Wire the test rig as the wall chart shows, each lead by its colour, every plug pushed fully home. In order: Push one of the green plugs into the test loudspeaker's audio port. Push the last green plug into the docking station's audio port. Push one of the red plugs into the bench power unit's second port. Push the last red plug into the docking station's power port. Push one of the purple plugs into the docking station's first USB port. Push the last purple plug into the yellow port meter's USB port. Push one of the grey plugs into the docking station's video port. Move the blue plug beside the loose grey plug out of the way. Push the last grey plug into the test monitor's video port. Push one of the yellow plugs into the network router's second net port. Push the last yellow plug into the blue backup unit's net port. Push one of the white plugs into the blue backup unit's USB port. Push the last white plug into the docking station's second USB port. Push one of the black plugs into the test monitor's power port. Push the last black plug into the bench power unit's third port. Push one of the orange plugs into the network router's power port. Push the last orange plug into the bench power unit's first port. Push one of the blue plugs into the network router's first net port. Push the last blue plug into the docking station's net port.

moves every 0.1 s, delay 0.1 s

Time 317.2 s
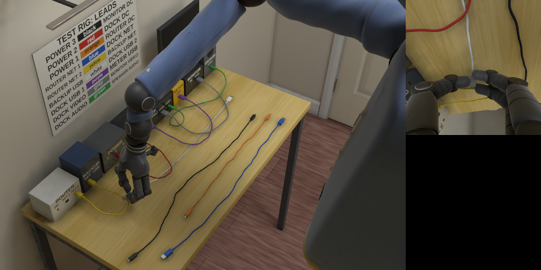C544 R448830526484598487563500422004t500483660i515506661m485514661e537683585

R490477454
R489484451e476498476
R489490450e475501473
R488494450e475504471
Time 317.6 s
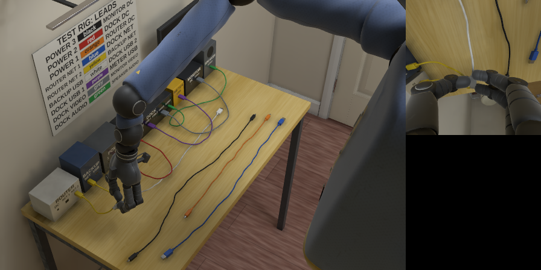C544 R444821507485598487563500422004t500483660i515506661m485514661e528679577

R488495450e475506469
R488493450e476506468
R487490451e477503468
R485488451e477502466
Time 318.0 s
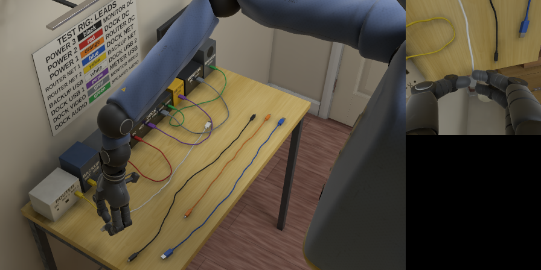C544 R438818485485598487563500422004t500483660i515506661m485514661e517680564

R484485452e479499467
R484483453e479497465
R484481454e481495466
R484479455e480495463
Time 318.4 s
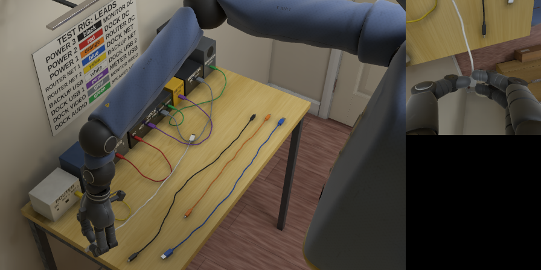C544 R431812465485598487563500422004t500483660i515506660m485514661e507679549

R484479456e481494462
R483478457
R485480463
R490485475500501501500
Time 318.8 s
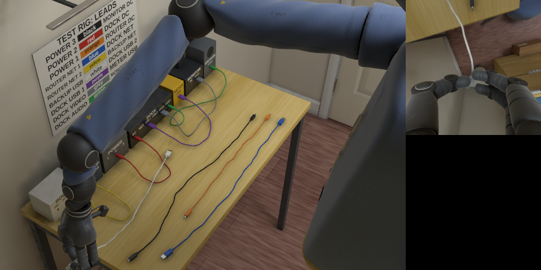C544 R423803445485598487563500422004t500483660i515506660m485514661e499676533

R498493502500507501500
R506501528501514501500
R511507545501517502500e514507533
R513509551500517502500e517506538
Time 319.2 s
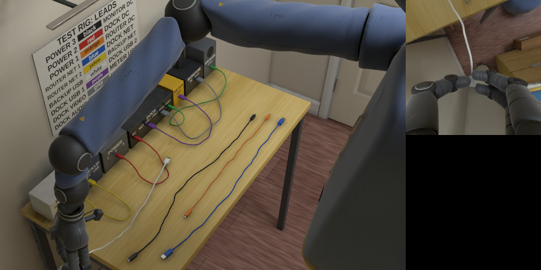C544 R421800445483598490554501416004t500483660i515506660m485514661e499676533

R513510552500517501500
R513511550501516500500
R512511549502516500500
R511512549502517501500
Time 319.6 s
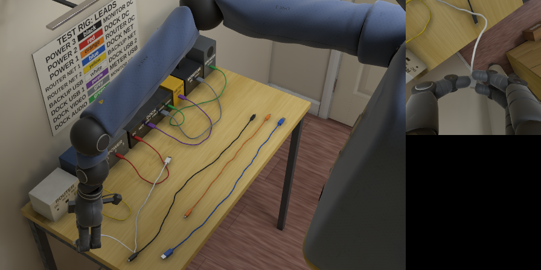C544 R426805468479598496531502405004t500483660i515506660m485514661e507679549

R511513550502517501500e518509526
R511513550501517500500e518507525
R510512549501517500500e517508522
R510513549502516500500e518509522
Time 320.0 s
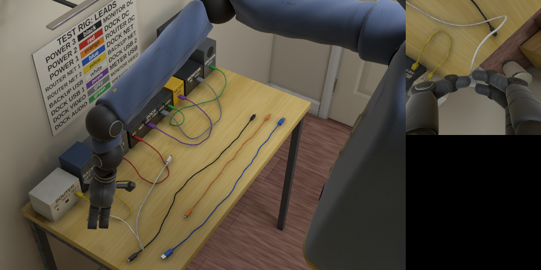C544 R431811491478597503505504400004t500483660i515506660m485514661e516682562

R509514549502516501500e517510519
R507516549502517500500
R504516550502517500500
R501517549503516500500
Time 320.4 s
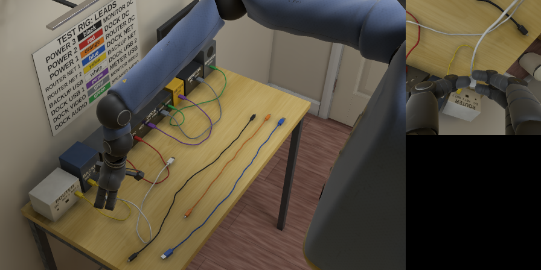C544 R436818514479597510479506402004t500483660i515506660m485514661e524686571

R497519547502516500500
R493521544502517500500e504515500
R489519537502517501500e496514492
R486516526502515501500e492516486
